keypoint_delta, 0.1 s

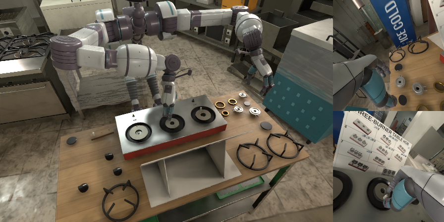R 2 701 688, -2 100 -7, -19 -7 -98, 10, tips 21 37 153, 23 79 155, 9 55 91. L 476 659 853, 0 100 0, -58 0 81, 73, tips 22 -11 153, 34 -104 154, 9 -105 154. Base. Camera 817, -2 70 71, 100 2 0

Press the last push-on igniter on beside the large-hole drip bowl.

R494477499502501505500501496t500500500i500500500m500500502 L506509485481501490519501512t500500500i500500500m500500500 B500500500
